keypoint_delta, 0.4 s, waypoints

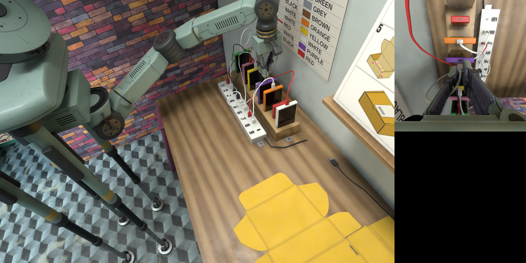R 137 592 759, -1 100 4, -96 1 -30, 11. Base. Camera 798, -16 75 64, 98 20 0

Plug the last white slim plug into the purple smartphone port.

R503507497491500496508500501 B500500500
